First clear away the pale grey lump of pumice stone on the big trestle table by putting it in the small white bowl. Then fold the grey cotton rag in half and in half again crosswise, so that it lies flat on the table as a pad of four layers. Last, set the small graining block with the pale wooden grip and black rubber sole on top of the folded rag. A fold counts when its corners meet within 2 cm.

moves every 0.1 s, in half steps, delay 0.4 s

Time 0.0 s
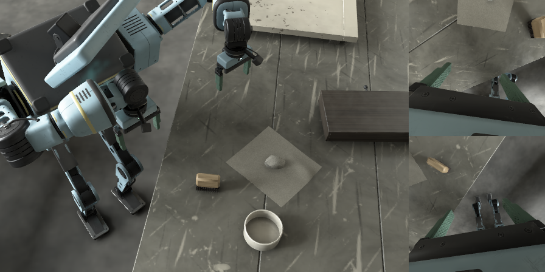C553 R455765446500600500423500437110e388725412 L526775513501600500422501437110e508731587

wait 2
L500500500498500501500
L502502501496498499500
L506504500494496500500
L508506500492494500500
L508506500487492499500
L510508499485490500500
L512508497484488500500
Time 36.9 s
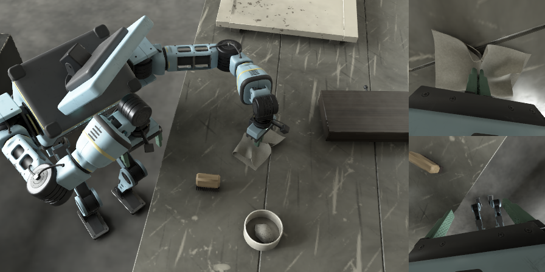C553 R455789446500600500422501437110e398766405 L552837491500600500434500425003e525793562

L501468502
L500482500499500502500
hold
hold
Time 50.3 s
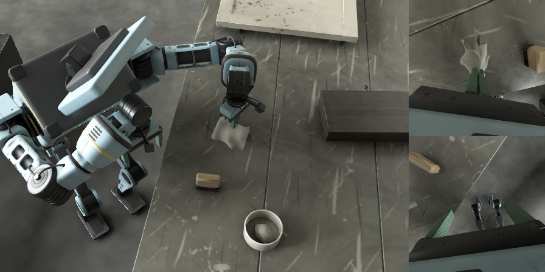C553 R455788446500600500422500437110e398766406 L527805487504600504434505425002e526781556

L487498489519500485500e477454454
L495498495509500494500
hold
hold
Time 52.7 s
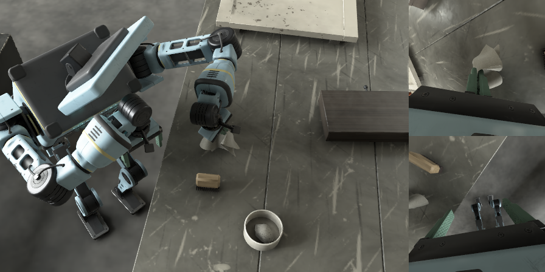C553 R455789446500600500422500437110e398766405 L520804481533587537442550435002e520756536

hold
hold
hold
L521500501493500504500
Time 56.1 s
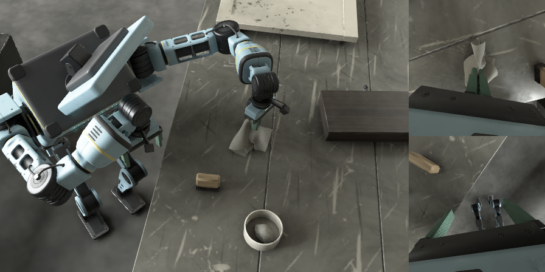C553 R455789446500600500422500437110e398766405 L548814492498600497434496425002e523773565

R521492501523500471500e457494470 L489430499485504514500
R523490502527500468500e456504468 L487418497482506517500
R525488502529500468500 L484414494480506520500
R527488501528498466500 L481412491480504520500
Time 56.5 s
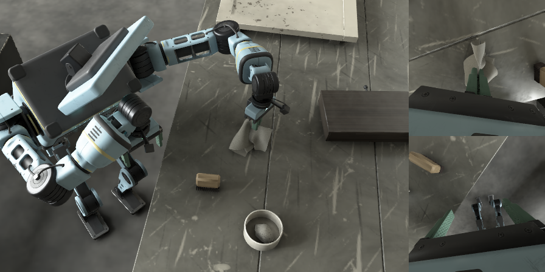C553 R456788446503600502422504437108e397765405 L548812492497600496433495426002e523772565

R525488502526500466500 L473416484479504520500
R525486502526500466500 L465418478477506523500e497480488
R525486502529500468500 L458420474476506525500e497480488
R525486500529500468500 L455422471476506527500e497484488
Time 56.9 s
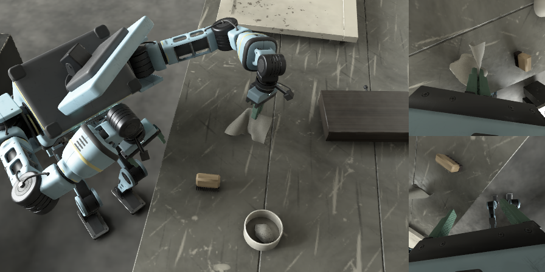C553 R460787447522596518426528440100e388767398 L546798491486598486433480429002e523769566

R523484500526500466500 L452426467476506527500e500490484
R523484500526500466500 L452426467476504527500e503500481
R523484500529500468500 L452424469476504525500
R523482500529500468500 L452424469476506525500
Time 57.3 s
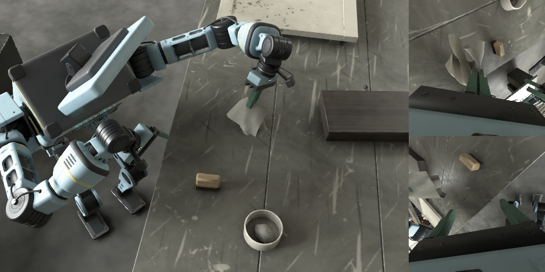C553 R466783447547580538438560450100e382778393 L538778487468590469436456437002e522765563

R521484501526500466500 L452426469476506527500e504502476
R520482499526500466500 L453426471478504527500e507510471
R520482497529500468500 L462438475481504522500e504510478
R520482497528500466500 L470452481484504517500e504504482
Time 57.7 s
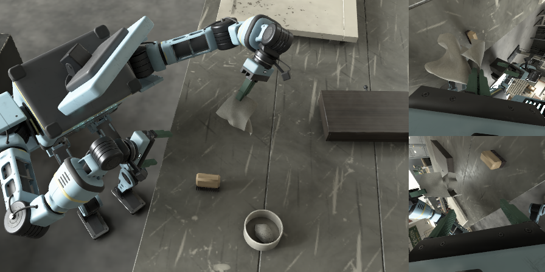C553 R471780447564557552456582464100e378791390 L528762480451575456444434449002e522764559

R520482497526500466500 L485474490
R520480497527500468500 L495492497497500503500
R520480497529500468500
R516482498526500466500
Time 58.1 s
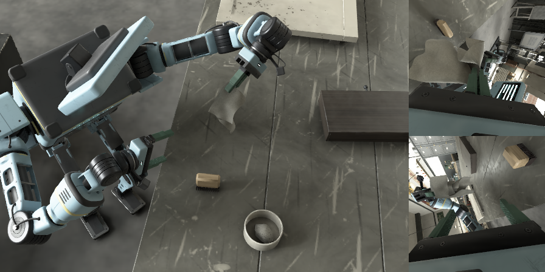C553 R476776446574528561478596482100e376805391 L518746474437558448456418463002e523764554

R514482496523500469500
R513486494520500476500
R507492496513500486500
hold
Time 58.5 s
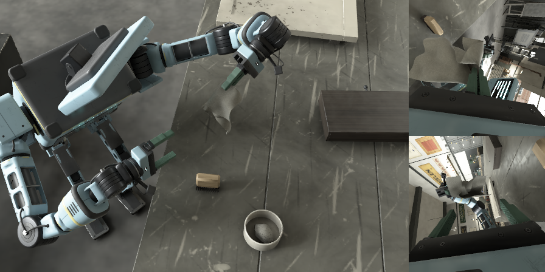C553 R480772445577497563502600502100e377820397 L516743472435553446459415466002e523765553

L500500500
hold
hold
hold
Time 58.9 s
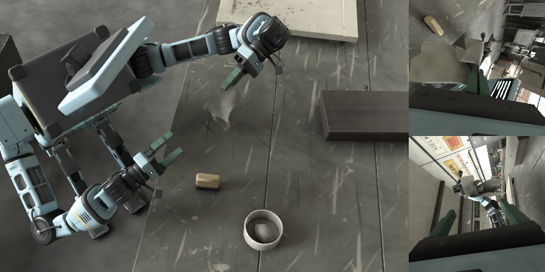C553 R482770445575476562519597516100e381831405 L516743472435553446459415466002e523765553

hold
hold
hold
hold
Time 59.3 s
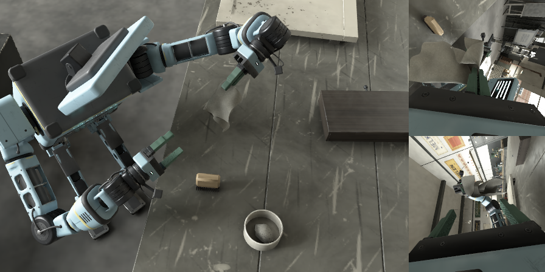C553 R482769445575474561520597516100e381831405 L516743473435553446459415466002e523765553

hold
hold
hold
hold
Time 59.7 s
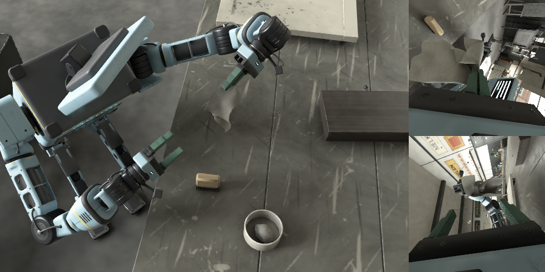C553 R482769445575475561520597516100e381831405 L516743473435553446459415466002e523765553

hold
hold
hold
hold
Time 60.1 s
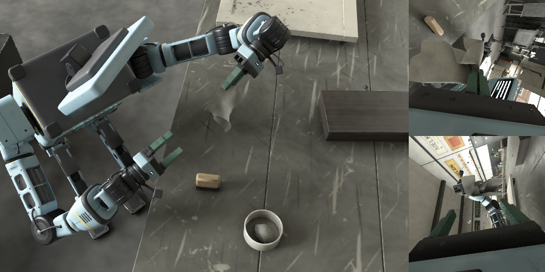C553 R482769445575475561520597516100e381831405 L516743473435553446459415466002e523765553

hold
hold
hold
hold
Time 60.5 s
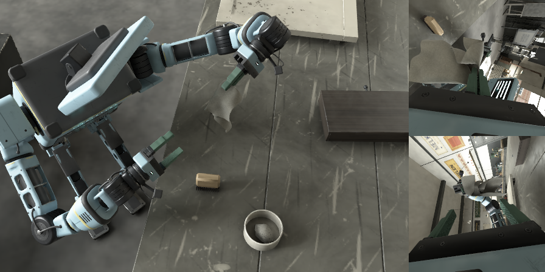C553 R482769445575475561520597516100e381831405 L516743473435553446459415466002e523765553

hold
hold
hold
hold
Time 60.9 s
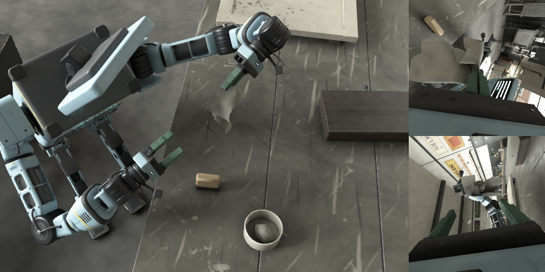C553 R482769445575475561520597516100e381831405 L516743473435553446459415466002e523765553

R507500504512496507460 L500484500
R515500508524490514460 L500466500
R520500511535484522460 L500454500e494480471
R524500512543482528472 L500450500
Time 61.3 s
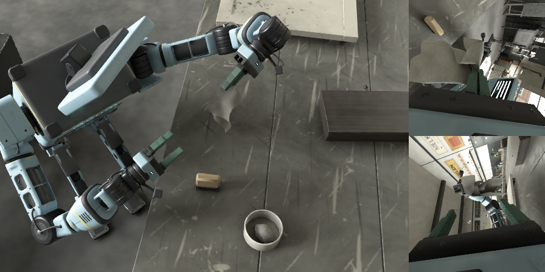C553 R482769445575475561520597516100e381831405 L516743473435553446459415466002e523765553

R527498516546482531500 L500450500
R527498516546482531500 L498448501
R527500516546480531500 L498448501
R528500513548480531500 L498450499
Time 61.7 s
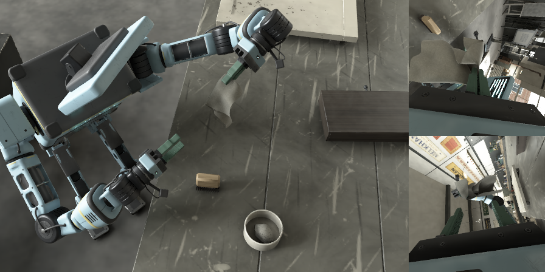C553 R485769446573471562506593536059e384832407 L516736473435553446459415466002e523762550

R527500516548482531500 L499456498
R527500516546482531500e516492506 L500462500
R526498514545482529500e516492506 L500478500
R528500513547482529500
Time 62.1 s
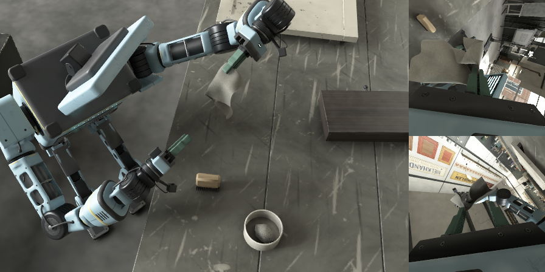C553 R491769450571467562478574564052e388831409 L516725473435553446459415466002e520754543

R528500513548482531500
R528500513545482529500
R522500511536484526500
R517500510526488518500
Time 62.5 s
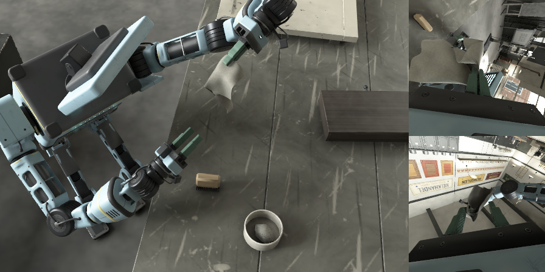C553 R497769453571461559455541580052e392830412 L516718472435553446459415466002e516748538

R509500502515494508500
hold
R500500500
hold
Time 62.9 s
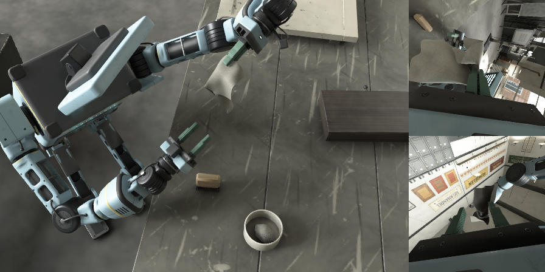C553 R502769456571459556440505580052e396828414 L516718472435553446459415466002e516748538

hold
hold
hold
Re495490489
Re492480479
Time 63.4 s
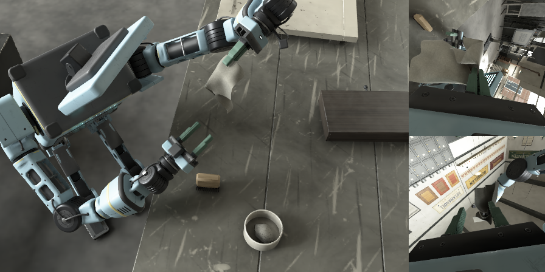C553 R503769456571458556439501579052e397828415 L516718472435553446459415466002e516748538

R500502500501500502500e491476475
Re492478477
Re492478479
Re493478481
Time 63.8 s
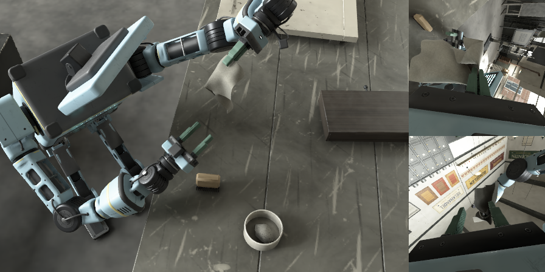C553 R503769456571458556439501579052e397828414 L516718472435553446459415466002e516748538

Re493478483
Re494480485
Re494480487
R500502500e494482487
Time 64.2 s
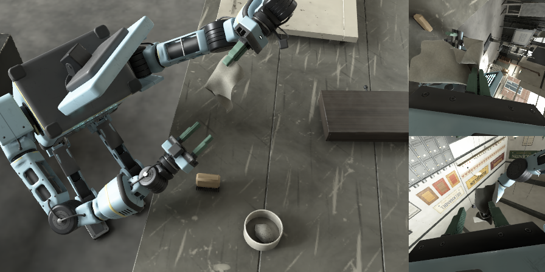C553 R503769456572458556439500579052e395823409 L516718472435553446459415466002e516748538

Re494482487
R500502500498500501540
R503498510499504496540e504496501
R509496527500508492540e516518523
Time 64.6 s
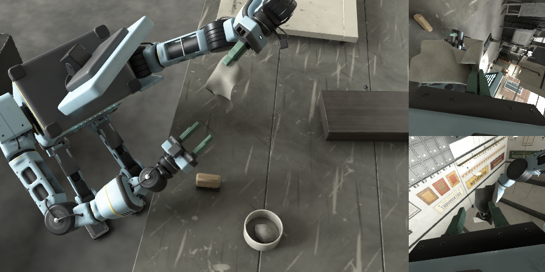C553 R503769456572458556439500579052e394818406 L516718472435553446459415466002e516748538

R513492540501510487535
R514490544500512484500 L501500502
R514490546499512482500
R514490546499512482500
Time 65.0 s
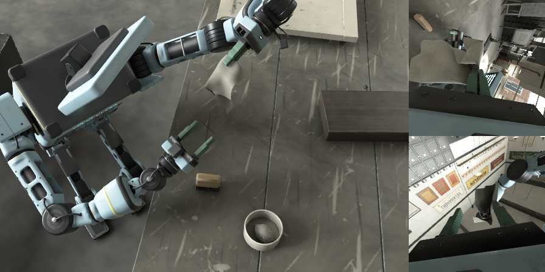C553 R503769456572458555439501579068e394816405 L516718472435553446459415466002e516748538

R515488541500512485500
R518484535501508489500
R522482527
R527480522499502498500
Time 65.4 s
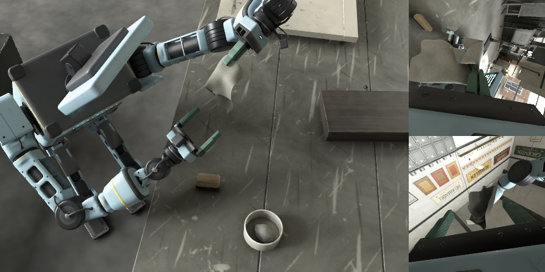C553 R506767465571449549447508584110e400824415 L516718473435553446459415466002e516748538

R527478517
R525478516
R525480516
R523480515
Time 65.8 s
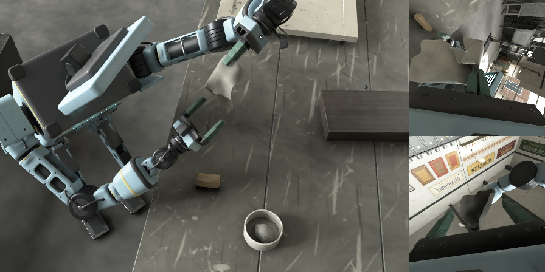C553 R510764473569444545453512587110e406828426 L516718473435553446459415466002e516748538

R518486512
hold
hold
hold
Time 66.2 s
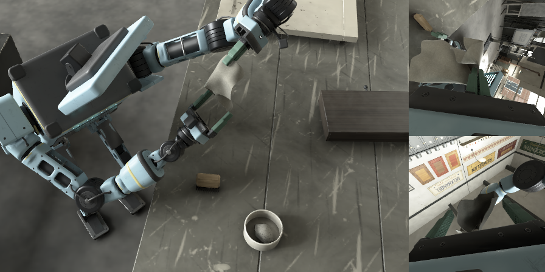C553 R516760477569443545453512588110e412824431 L516718473435553446459415466002e516748538

R500500500500500500492
R502500499
R506498498500500500492
hold
